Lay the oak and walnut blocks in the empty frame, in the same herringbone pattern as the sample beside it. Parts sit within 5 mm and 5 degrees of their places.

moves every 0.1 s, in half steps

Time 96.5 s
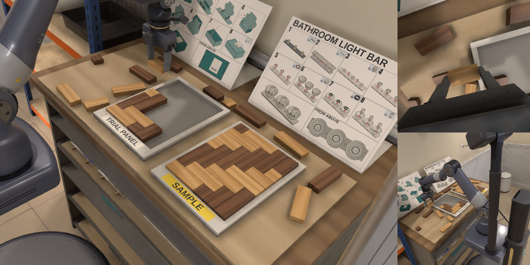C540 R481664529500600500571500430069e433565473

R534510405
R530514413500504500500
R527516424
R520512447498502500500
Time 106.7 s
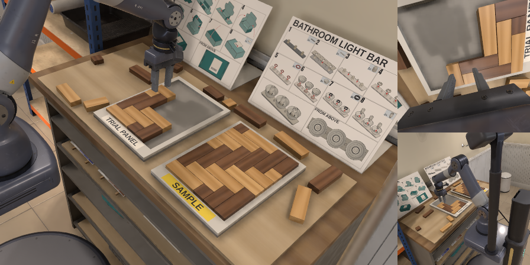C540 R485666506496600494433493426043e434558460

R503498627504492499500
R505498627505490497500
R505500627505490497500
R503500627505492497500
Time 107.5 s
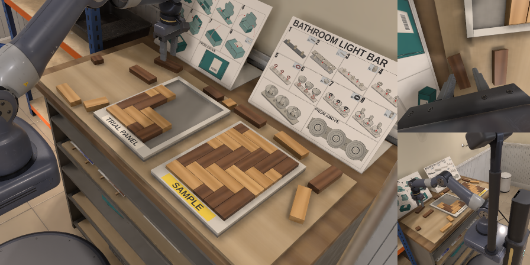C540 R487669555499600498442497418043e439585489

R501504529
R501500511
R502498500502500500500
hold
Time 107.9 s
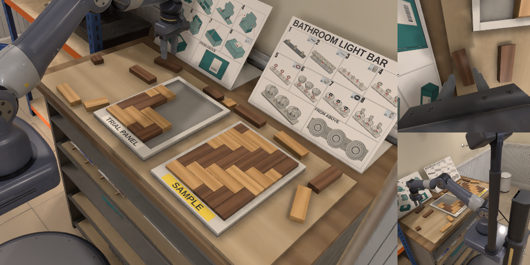C540 R487670558499600498443498418043e440589491

hold
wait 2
R499498496
hold
R501496496
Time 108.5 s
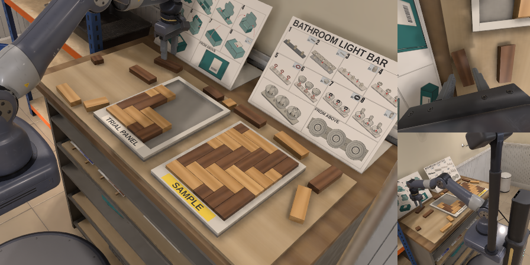C540 R487670557499600498443498418043e440589491

hold
hold
R499522498
R499544498502498499500
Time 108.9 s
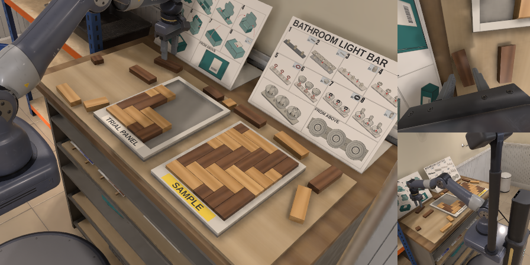C540 R487671557499600499443498418043e440589491

R499540498
R499518498
hold
hold
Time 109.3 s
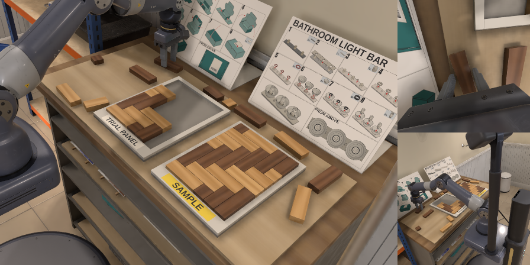C540 R487677557500600499444499417043e440590492

R501498496500500500460
R501498496500500500460
R500498498500500500462
hold
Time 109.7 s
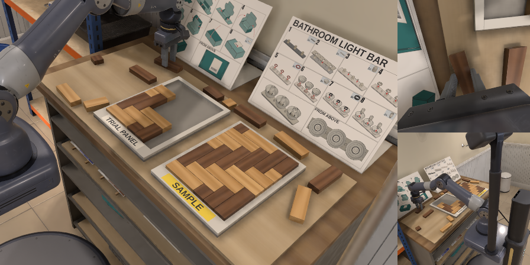C540 R487677557500600499444499417034e440590491

hold
hold
R499482498
R499466496
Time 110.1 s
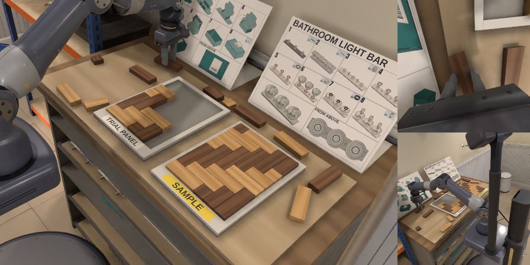C540 R487675557500600499444499417034e440590491

R501452490500496500500
R501450480500490500500
R503454457502476499500
R506470435504462499500
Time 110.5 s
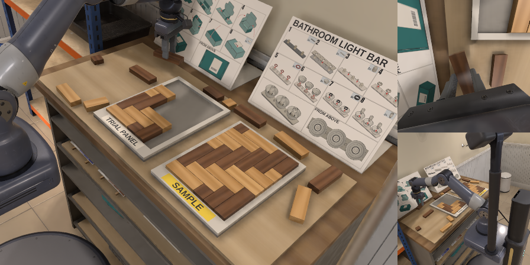C540 R487665551500600500455500411034e439582487

R507482415504450499500
R508494403504442499500
R507498399504440499500
R508498397504438499500
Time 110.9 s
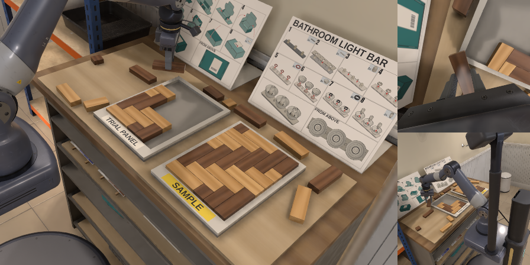C540 R489664531500600504496504400034e437568474

R507498399504438501500
R507498401502440500500
R507498399504438501500
R506500403504440501500
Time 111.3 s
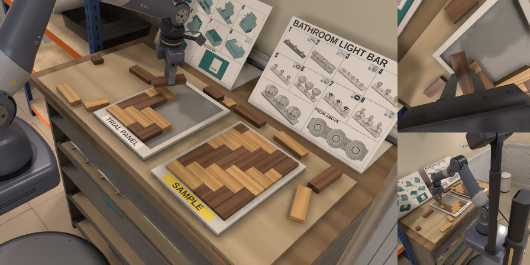C540 R491664509496600507541508409034e436560461

R505506406503444503500
R504512420501452502500
R505512441501464502500
R503510464500476500500
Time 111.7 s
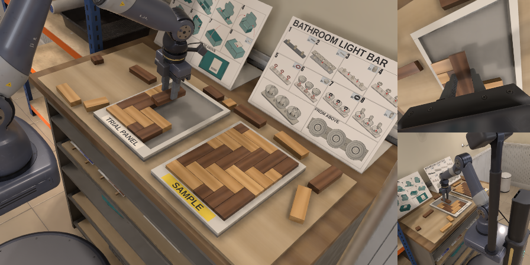C540 R492666495492599508565511425034e438557453

R500504484
hold
R499498498500500500500
hold
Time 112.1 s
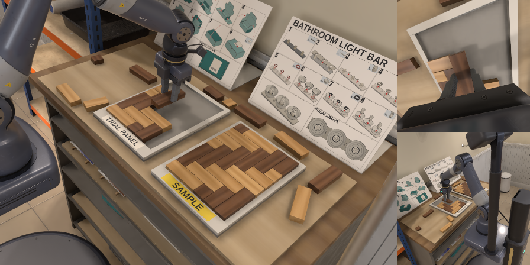C540 R492667493492599507569510428034e438557453

R498502500
R498510501
R498520501500498500500
R496524499
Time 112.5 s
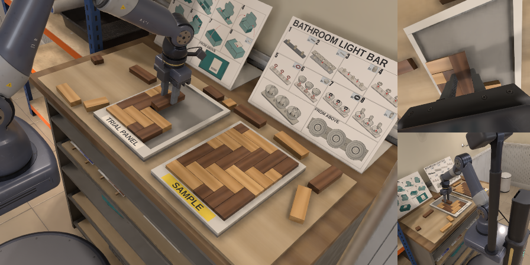C540 R492670493492599507569510429034e439558454

R494522499
R494518499
R496514499
hold
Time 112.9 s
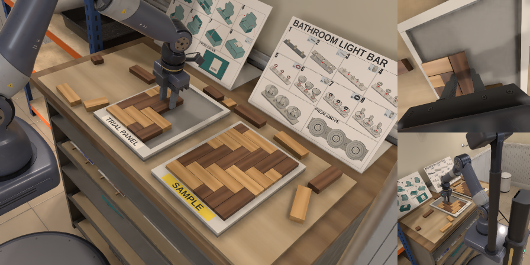C540 R491674493492599507569510429034e440559455

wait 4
R498502500
hold
hold
R498502500500500500510
R498502500500500500509
hold
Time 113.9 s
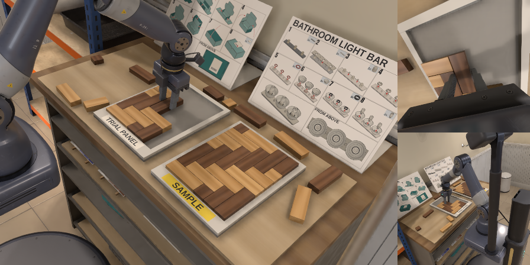C540 R491674493492599507569511429039e440559455

hold
R498494500
R498478500
R502464499
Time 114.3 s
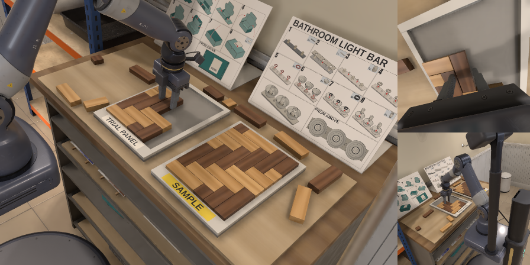C540 R491672493492599507569511429043e439559454

R510462494
R533470486500502498500
R560484476501502496500
R585494466501502494500
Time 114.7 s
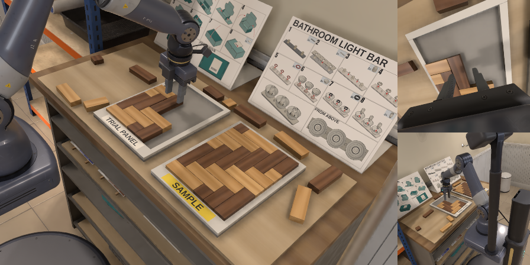C540 R498666491494600508569510428043e440558452

R601496459500502494500
R610496456500504492500
R614496457500504492500
R614494457500502492500
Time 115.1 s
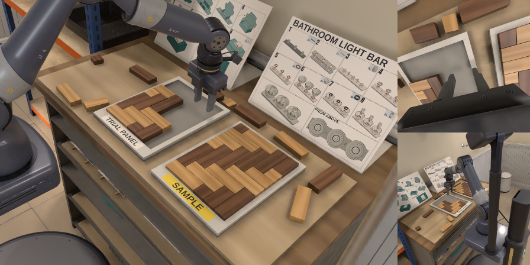C540 R521665482499600508568507427043e452566449

R617494455501502490500
R614494457502504490500
R612496456502504490500
R605496459500504492500
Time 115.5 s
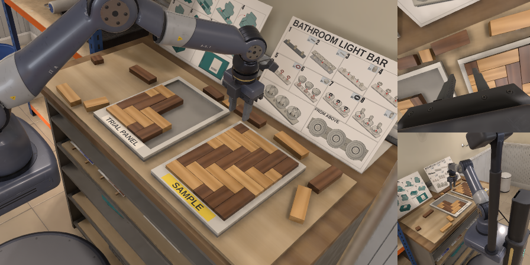C540 R546665472505599509566504425043e465579445

R596494462500502492500
R575494472500502494500
R550496480500502494500
R528498488
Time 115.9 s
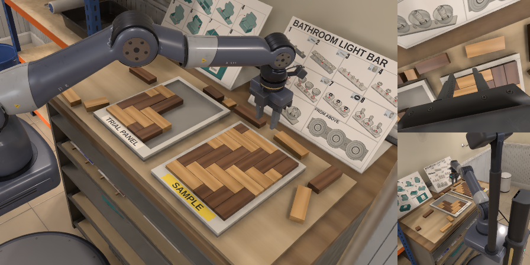C540 R562664466509599508565501424043e475595443

hold
R502496500
hold
hold
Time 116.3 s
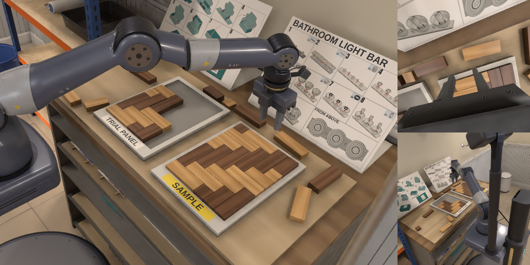C540 R564664465510599508565500424043e475598442

B500497500
B500487500
B500473500
B501459501
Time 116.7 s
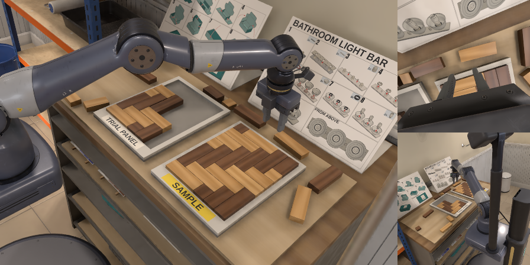C540 R568664462510599508565500424043e479597439

B501449501
B501442501
B500439500
B500440501
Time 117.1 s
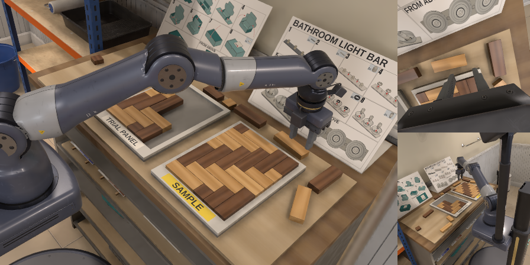C540 R585664445510599508565500424043e496597422

B500446501
B501455500
B501465500
B500479500
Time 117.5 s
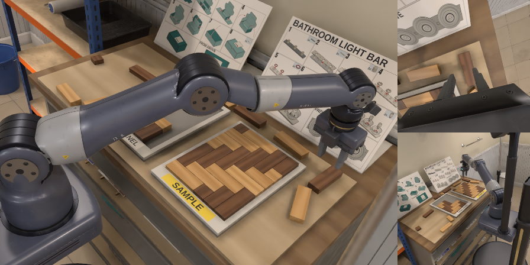C540 R599664430510599509565500424043e510597407

hold
hold
hold
hold
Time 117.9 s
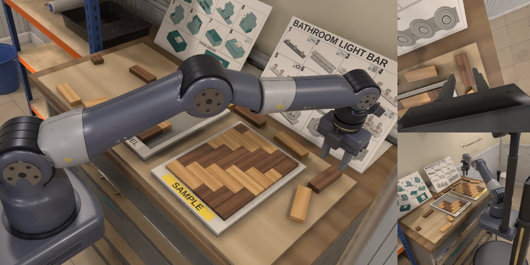C540 R600664430510599509565500424043e511597406

hold
hold
hold
R496520499
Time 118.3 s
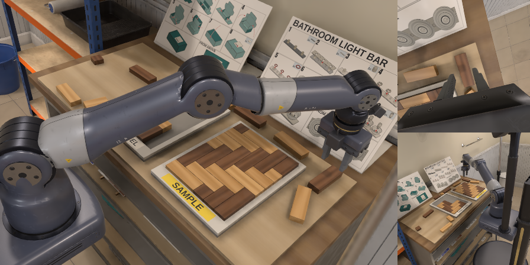C540 R600665429510599509565500424043e512598406

R495542497
R495552497
R497546497
R498534500
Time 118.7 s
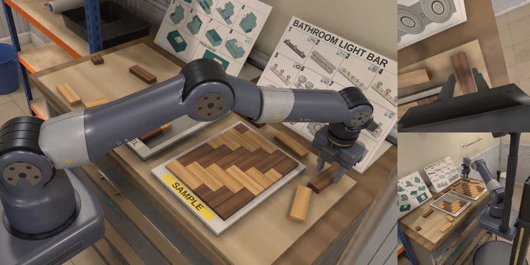C540 R600676429510599508565500424043e512599406

R498514500
R498504500
hold
hold
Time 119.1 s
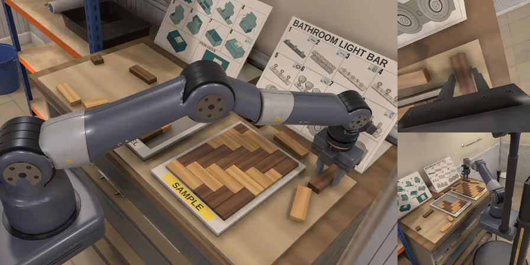C540 R600677429510599509565500424043e513600406

R498498500500500500460
R498498500500500500460
R498498500500500498461
hold
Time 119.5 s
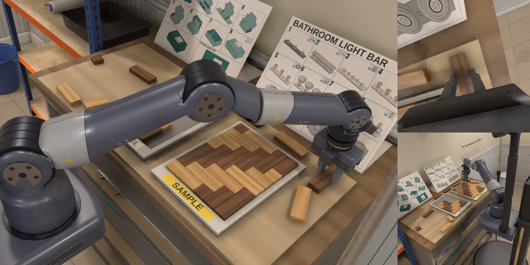C540 R600677429510599509565500424034e512600406

R496498499500500500500
hold
R498498500
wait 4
R498496500
hold
hold
hold
